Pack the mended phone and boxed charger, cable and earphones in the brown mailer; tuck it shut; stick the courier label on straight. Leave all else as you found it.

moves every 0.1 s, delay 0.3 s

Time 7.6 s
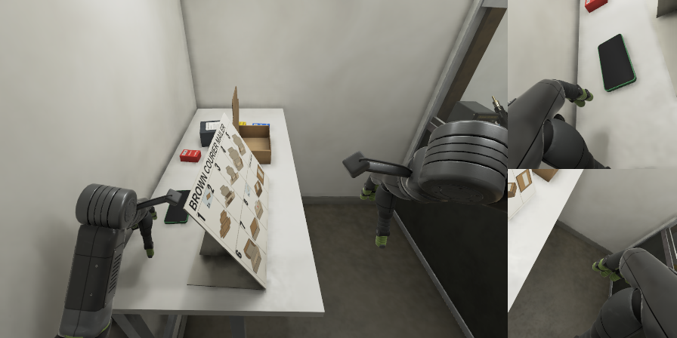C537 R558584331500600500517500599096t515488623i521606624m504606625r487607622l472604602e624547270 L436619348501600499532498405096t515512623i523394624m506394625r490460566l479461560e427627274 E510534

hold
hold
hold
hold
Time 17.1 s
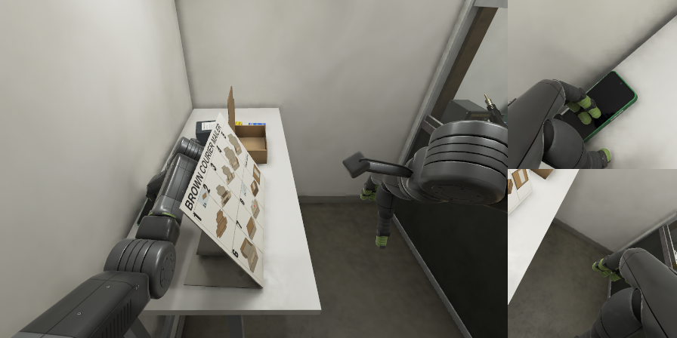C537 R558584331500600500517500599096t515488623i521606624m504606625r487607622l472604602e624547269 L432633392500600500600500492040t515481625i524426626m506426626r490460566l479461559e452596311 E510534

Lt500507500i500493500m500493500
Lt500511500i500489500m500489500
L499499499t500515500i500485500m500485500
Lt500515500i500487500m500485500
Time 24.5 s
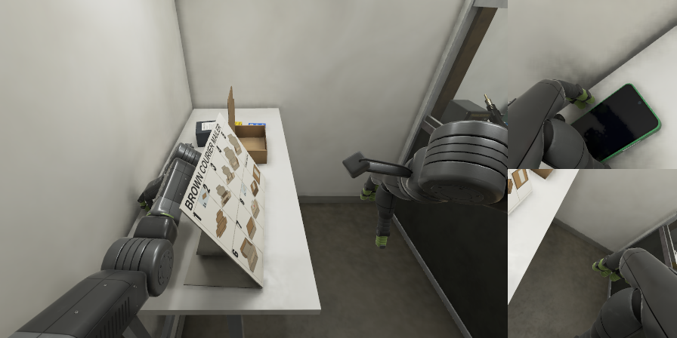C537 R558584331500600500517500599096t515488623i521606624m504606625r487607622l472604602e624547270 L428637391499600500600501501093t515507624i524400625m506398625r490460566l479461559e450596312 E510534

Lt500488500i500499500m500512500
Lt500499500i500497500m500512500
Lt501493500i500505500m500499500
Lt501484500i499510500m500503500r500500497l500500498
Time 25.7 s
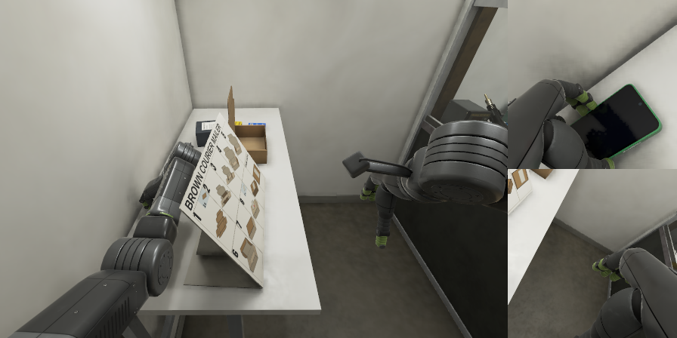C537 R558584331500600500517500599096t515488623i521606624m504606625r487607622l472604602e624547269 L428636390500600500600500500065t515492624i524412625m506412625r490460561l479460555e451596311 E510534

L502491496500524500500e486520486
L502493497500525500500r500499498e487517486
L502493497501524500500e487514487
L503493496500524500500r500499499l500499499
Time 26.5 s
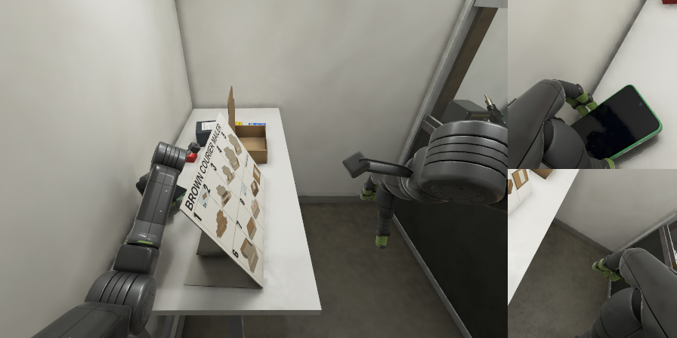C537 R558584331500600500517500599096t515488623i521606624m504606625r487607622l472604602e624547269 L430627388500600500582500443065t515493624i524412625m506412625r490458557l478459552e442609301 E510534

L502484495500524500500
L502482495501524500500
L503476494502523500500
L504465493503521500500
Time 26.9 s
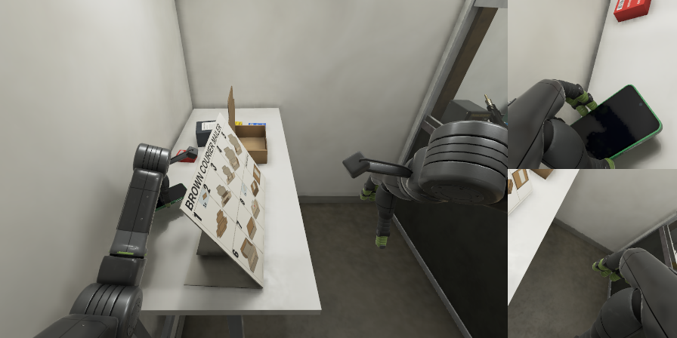C537 R558584331500600500517500599096t515488623i521606624m504606625r487607622l472604602e624547269 L431622387499600499552500415065t515493624i524412625m506412625r490457556l478458551e434612297 E510534

L504460493504516500500
L503465494504511501500
L502476496503506501500
L501489498
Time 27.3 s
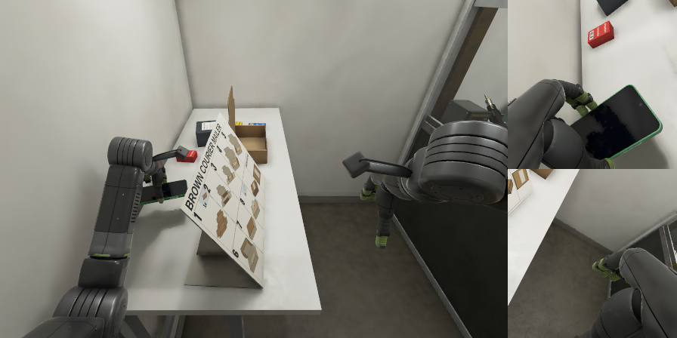C537 R558584331500600500517500599096t515488623i521606624m504606625r487607622l472604602e624547269 L433613385499600502525502403065t515493624i524412625m506412625r489457556l478458551e430611297 E510534

hold
hold
hold
E495501
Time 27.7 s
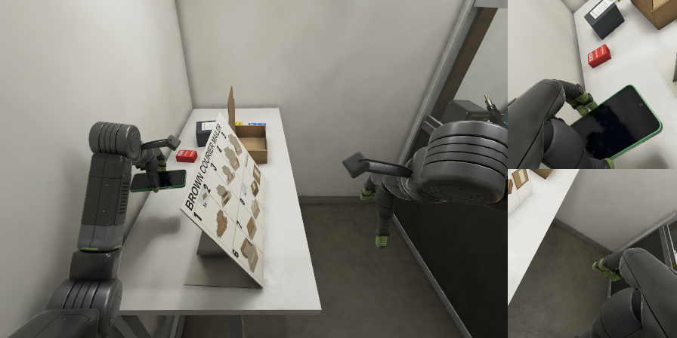C537 R558584331500600500517500599096t515488623i521606624m504606625r487607622l472604602e624547270 L433603384498600507514507401065t515493624i524412625m506412625r489457556l478458551e428608299 E510534

L500498498 E476503
E447507
E413511
E384515
E362518
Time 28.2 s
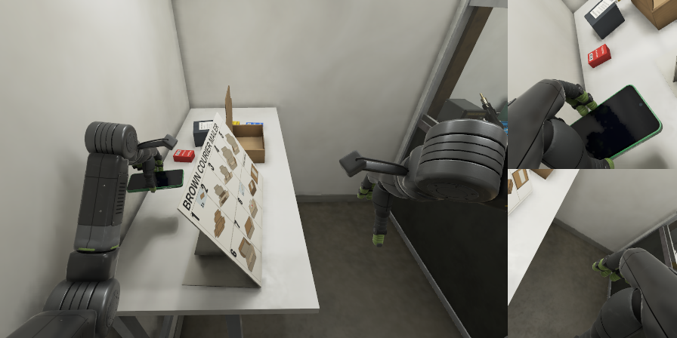C537 R553584333500600500512500599096t515488623i521606624m504606625r487607622l472604602e622547276 L426602380498600506519507402065t515493624i524412625m506412625r489457556l478458551e425608296 E507534

E350519
E349519
E359518
E381516
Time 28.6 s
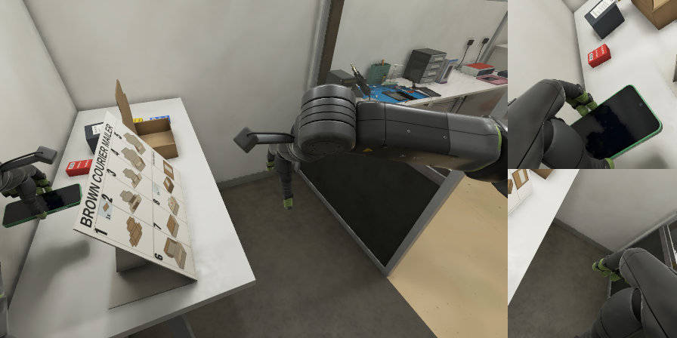C540 R507583345500600500471500596096t515488623i521606624m504606625r487607622l472604602e593546320 L372601337496600505557507418065t515493624i524412625m506412625r489457556l478458551e405607259 E483537

E410512
E445507
hold
hold
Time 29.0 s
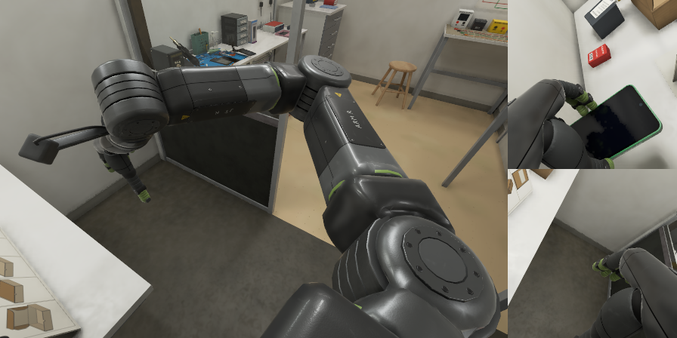C544 R434582324500600500418500557096t515488623i521606624m504606625r487607622l472604602e517545358 L333600234494600502596507471065t515493624i524412625m506412625r489457556l478458551e407606193 E445542

hold
hold
hold
hold
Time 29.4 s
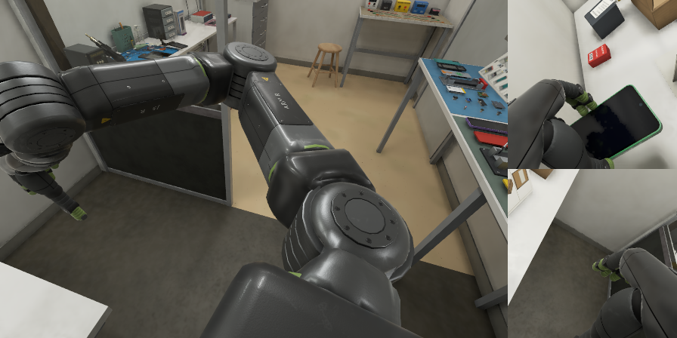C545 R422581314500600500411500545096t515488623i521606624m504606625r487607622l472604602e500544359 L334600211493600501599507485065t515493624i524412625m506412625r489457556l478458551e413605181 E437543

hold
R501495500e500499500 L501493500e500495498
R502487499e500496499 L501486500501500501500e500487498
R502479499e500489498 L501477499e501479499
R502474499e500484497 L501473499e501474500
R501472500e500482497 L501471500e500472500
R500474500e500482498 L501474500e500474500
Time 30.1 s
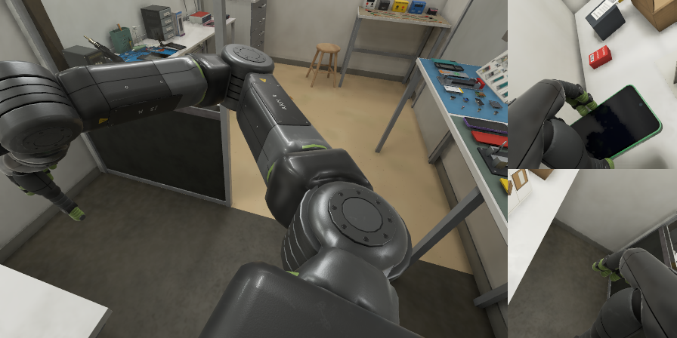C545 R421581314500600500411500545096t515488623i521606624m504606625r487607622l472604602e499545359 L334599211493600501599507485065t515493624i524412625m506412625r489457556l478458551e413603181 E437543

R500479500e500482498 L501479500e501477500
R501480500e501483498 L501480500e502478500
R501479500e501483499 L501479500e501477500
R501478500e500482499 L501478500e501477500
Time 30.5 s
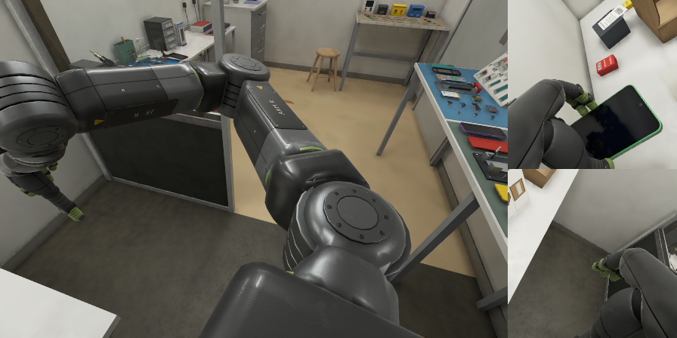C544 R418579316500600500411500545096t515488623i521606624m504606625r487607622l472604602e496547359 L331598212493600501599508485065t515493624i524412625m506412625r489457556l478458551e410602182 E437543

R501481500e500483499 L501480499e501478500
R501487500e500487499 L501485499e502482499
R501494499e500496500
hold
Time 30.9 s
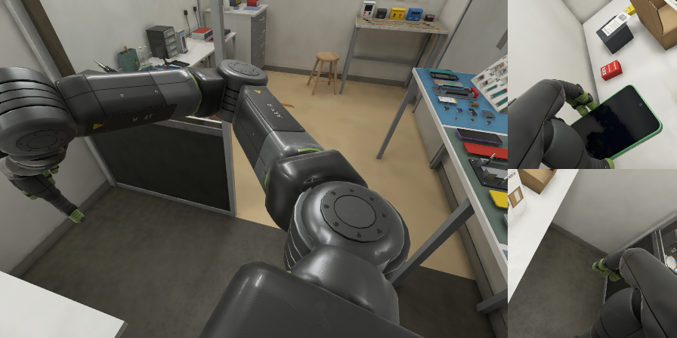C544 R417580316500600500411500545096t515488623i521606624m504606625r487607622l472604602e495550359 L330599213493600501599507485065t515493624i524412625m506412625r489457556l478458551e410604182 E437543

L502499500
L502496500500500500500
hold
R501498500 L501497500
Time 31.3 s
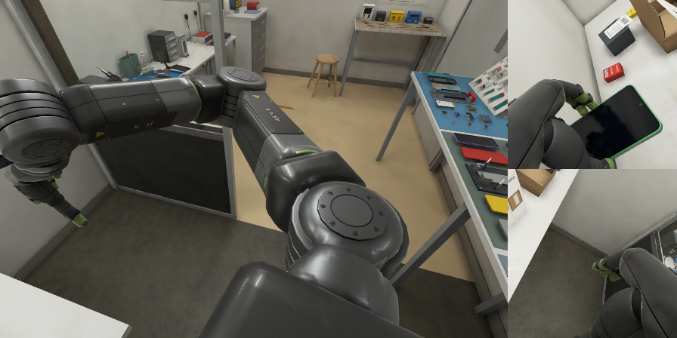C544 R417583316500600500411500545096t515488623i521606624m504606625r487607622l472604602e495552359 L329601213493600501599507485065t515493624i524412625m506412625r489457556l478458551e411605182 E437543

L502491501500501502500
L504483502501502504500
L508471505502504508500
L512464509502505510500
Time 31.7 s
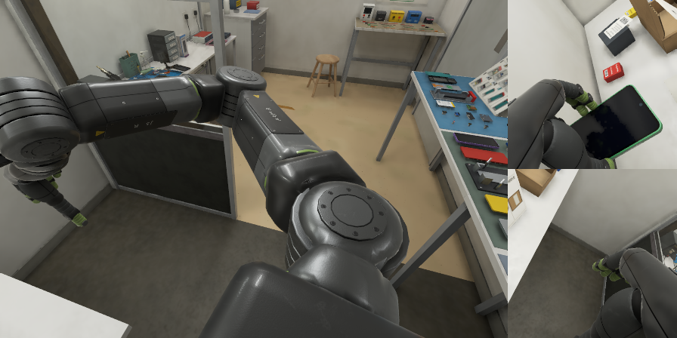C544 R417582316500600500411500545096t515488623i521606624m504606625r487607622l472604602e495552359 L329600213493600501599507485065t515493624i524412625m506412625r489457556l478458551e410604182 E437543

L518464517502505512500
L522471526503505512500
L525480531503505510500
L525486532502504508500
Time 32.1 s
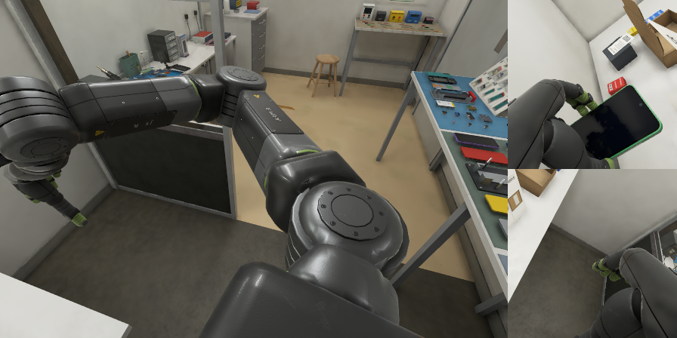C544 R417582316500600500411500545096t515488623i521606624m504606625r487607622l472604602e495552359 L332590215483598504596518480065t515493624i524412625m506412625r489457556l478458551e410604182 E437543

L519491525501503506500
L513493517501502505500
L507496507
L503498502501501500500
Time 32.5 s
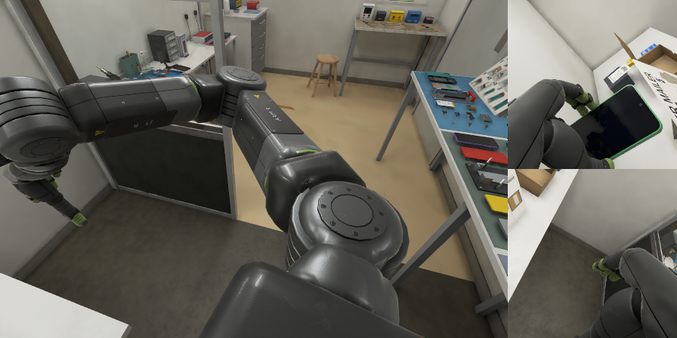C544 R417582317500600500411500545096t515488623i521606624m504606625r487607622l472604602e494552359 L340581228468594509591533475065t515493624i524412625m506412625r489457556l478458551e412606187 E437543

hold
hold
hold
R502499498499500500500
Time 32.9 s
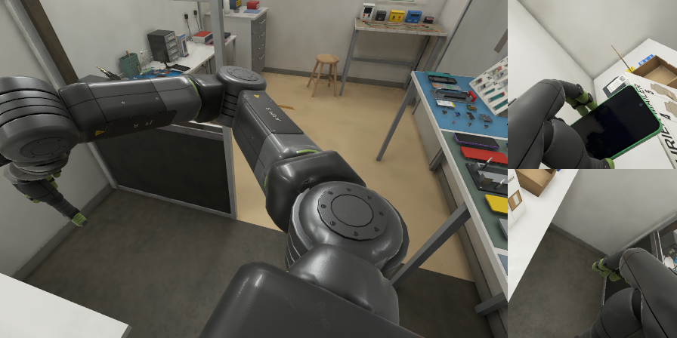C544 R417582316500600500411500545096t515488623i521606624m504606625r487607622l472604602e494552359 L344580233465593511589537473065t515493624i524412625m506412625r489457556l478458551e413608189 E437543

R502501495497500500500
R501504491493500499500
R501507487490500499500
R501510482486500498500
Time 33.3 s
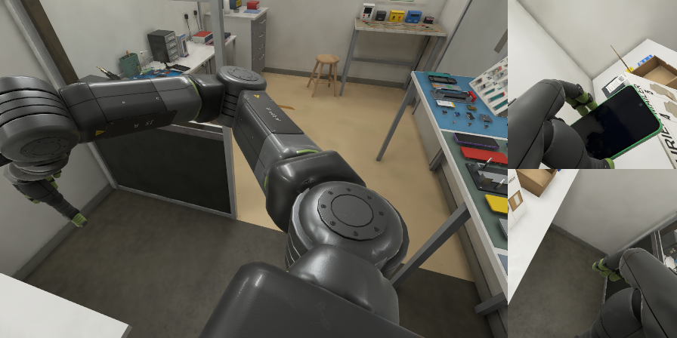C544 R417582316500600499411501545096t515488623i521606624m504606625r487607622l472604602e495552359 L344580232465593511589537473065t515493624i524412625m506412625r489457556l478458551e413608189 E437543

R502510476482501498500e501509500
R503510472478501497500e502509500
R504509468474502496500e503512500
R504506466471504495500e504516500
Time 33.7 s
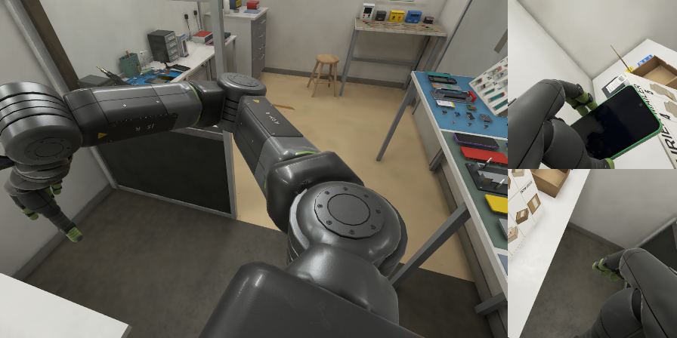C544 R417586309503598482411511544096t515488623i521606624m504606625r487607622l472604602e495555359 L344580232465593511589537473065t515493624i524412625m506412625r489457556l478458551e413608189 E437543

R504502463467506494500e505518500
R504497462463508493500e507518500
R502491463460510491500e507520499
R500484467458512489500e507522498
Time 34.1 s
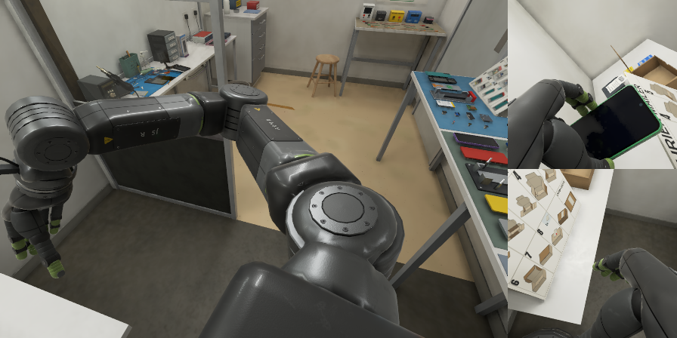C544 R418589294507583445414534539096t515488623i521606624m504606625r487607622l472604602e496560359 L343580232465593511589537473065t515493624i524412625m506412625r489457556l478458551e413608189 E437543

R497478473455514486500e509523498
R493473482452517484500e512523498
R487470493450519481500e513524497
R482471507448521478500e514524496
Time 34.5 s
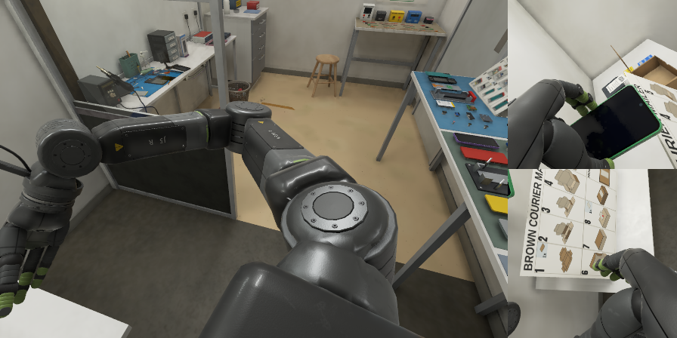C544 R418581276502528404430569518096t515488623i521606624m504606625r487607622l472604602e500571359 L344580232465593511589537473065t515493624i524412625m506412625r489457556l478458551e413608189 E437543

R476473521446523476500e516523496
R472481536445525473500
R471493550445525471500
R471508562443526470500
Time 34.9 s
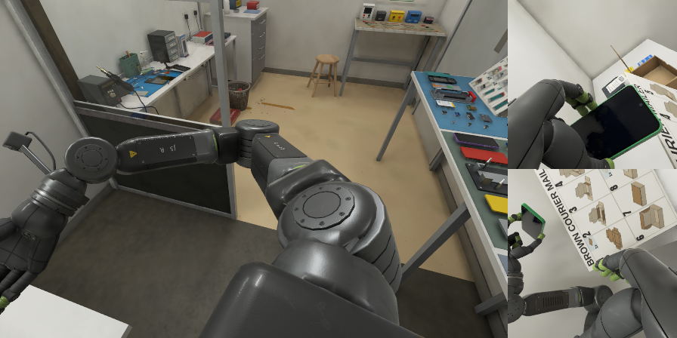C544 R411568277475466409452586481096t515488623i521606624m504606625r487607622l472604602e504578358 L343580232465593511589537473065t515493624i524412625m506412625r489457556l478458551e413608189 E437543

R474526572442528468500
R481546578442529466500
R492564578442530466500
R505581573443531466500
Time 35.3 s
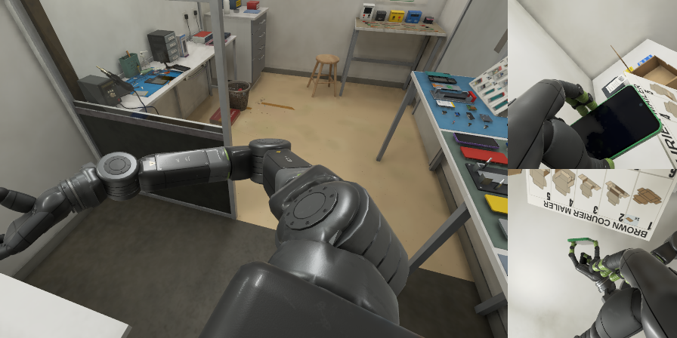C544 R394569306422439484470559425096t515488623i521606624m504606625r487607622l472604602e514591354 L343580232465593511589537473065t515493624i524412625m506412625r489457556l478458551e413608189 E437543

R516587562446531468500e522516490
R513555540459528477500e508518488
R503513516474523487500e491518487
R497489503481518491500e482516488
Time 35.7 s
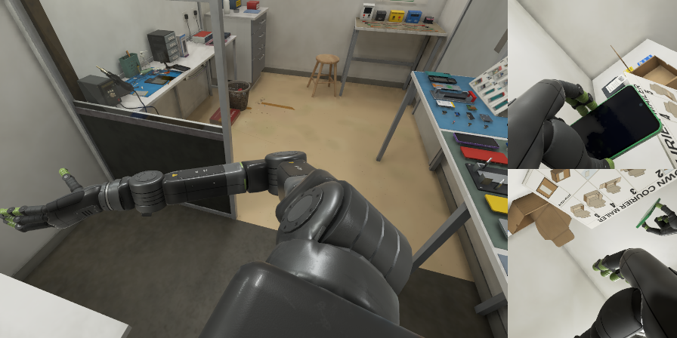C544 R393598337412491546453513413096t515488623i521606624m504606625r487607622l472604602e521595352 L343580232465593511589537473065t515493624i524412625m506412625r489457556l478458551e413608188 E437543

R496483495478512492500e479512490
R495482487473506493500e479507494
R496482480471502494500e480503496
R498481475471498494500e481501496
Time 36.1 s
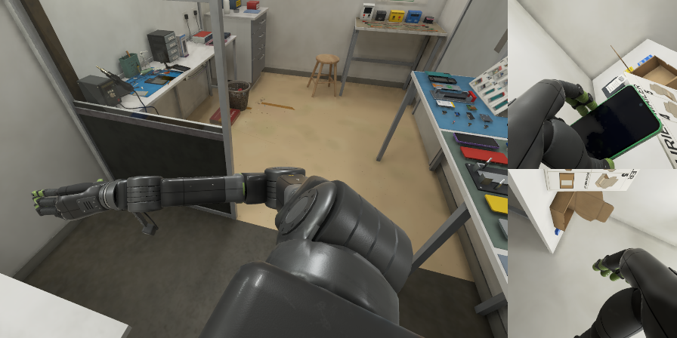C544 R395607346432531566428492431096t515488623i521606624m504606625r488607622l472604602e520602347 L343580233465593511589537473065t515493624i524412625m506412625r489457556l478458551e413608188 E437543

R501481472473496493500e482500497
R503480469475494493500e483499497
R506479467478492493500e484499497
R513490484481495490500e492499498
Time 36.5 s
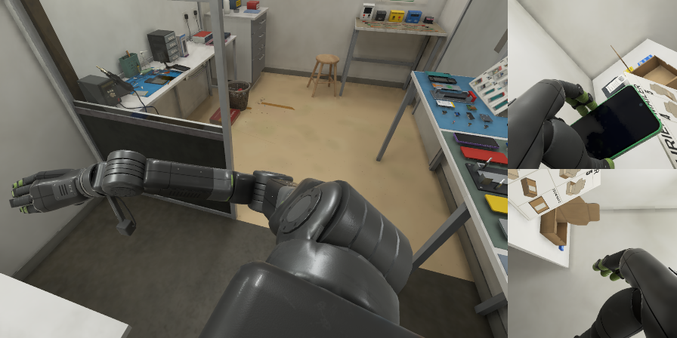C544 R394601336438563547426472439096t515488623i521606624m504606625r487607622l472604602e512604345 L343580233465593511589537473065t515493624i524412625m506412625r489457556l478458551e413608189 E437543

R525511514484501483500e505500502
R534526535486506479500e515499504
R537526537488506479500e517499505
R537520531489505482500e515498504
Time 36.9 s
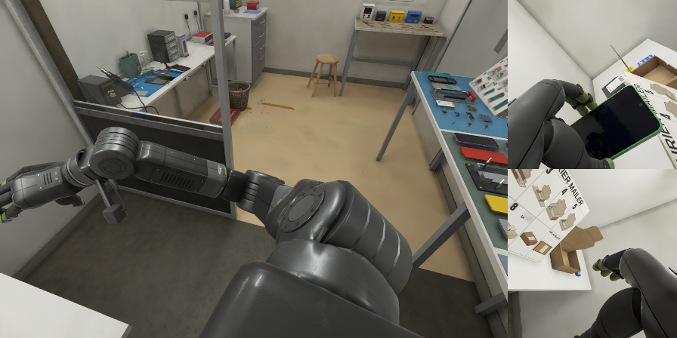C544 R398597327446582520425464444096t515488623i521606624m504606625r488607622l472604602e506604344 L344580233465593511589537473065t515493624i524412625m506412625r489457556l478458551e413608189 E437543

R534515523490504484500e513498503 Lt501477498i500513500m499509500
R530511518491503486500e511498503
R526507514493502489500e509498503
R522505510495502492500e508499502
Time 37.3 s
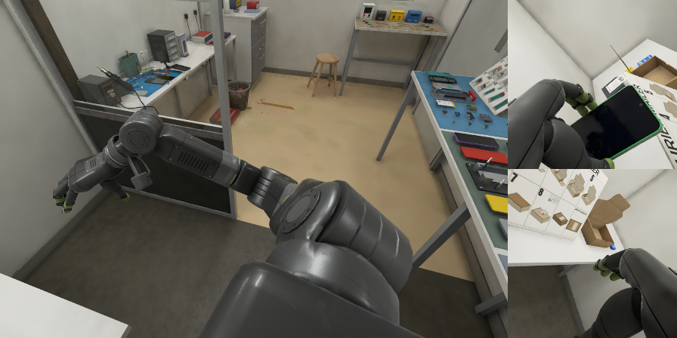C544 R414608340473596507413479455096t515488623i521606624m504606625r487607622l472604602e513604346 L343580232465593511589537473065t515493624i524412625m506412625r489457556l478458551e413608188 E437543

R517502507496501494500e505498502
R511501504497501495500e503499501
R506500501
hold
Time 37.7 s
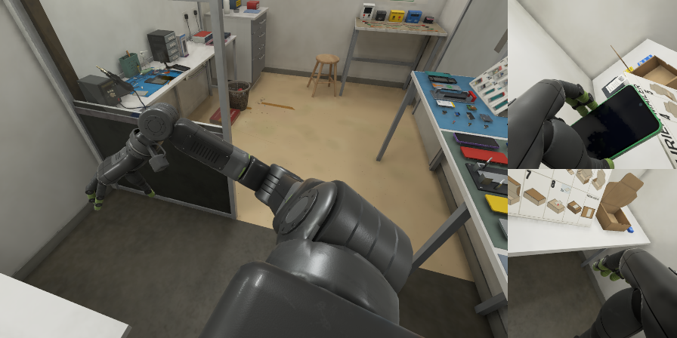C544 R426611346488599497409488460096t515488623i521606624m504606625r487607622l472604602e518603347 L343580232465593511589537473065t514493624i524412626m506412626r489457556l478458551e413608188 E437543

R501499499
hold
hold
hold
hold
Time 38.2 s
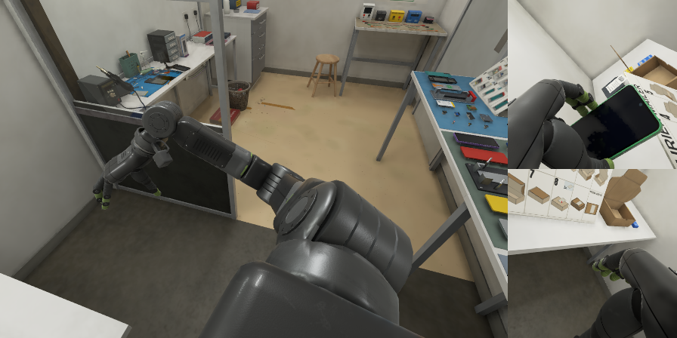C544 R427612347490599496409490461096t515488623i521606624m504606625r487607622l472604602e519603347 L343580232465593511589537473065t514493624i524412626m506412626r489457556l478458551e413608188 E437543

R501498498
hold
R501498498
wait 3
B499498502
B497494508
B494489515
B492483523
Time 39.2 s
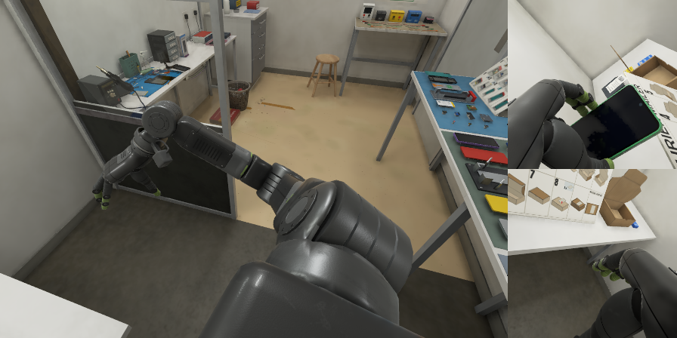C544 R427611346490599496409490461096t515488623i521606624m504606625r487607622l472604602e519603347 L343580232465593511589537473065t514493624i524412626m506412626r489457556l478458551e413608188 E437543

B489478530
B487473537
B484468543
B483463550
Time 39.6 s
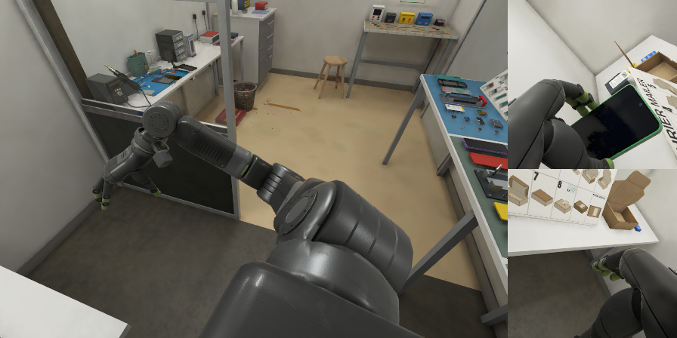C544 R428611347491599496409490461096t515488623i521606624m504606625r487607622l472604602e520603348 L344580233465593511589537473065t514493624i524412626m506412626r489457556l478458551e414608189 E437543

B481458556
L502498501 B479454562
B477451566
B476447570
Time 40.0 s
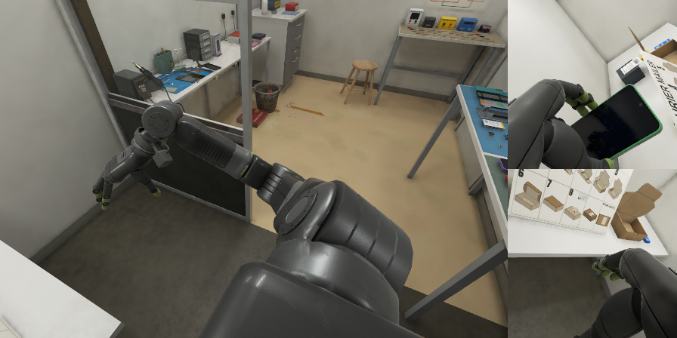C544 R428611347491599496409490461096t515488623i521606624m504606625r487607622l472604602e519603348 L344580233465593511589537473065t514493624i524412626m506412626r489457556l478458551e413608189 E437543

B475444575
Lt503477497i498513499 B475442578
B474440580
B473438583
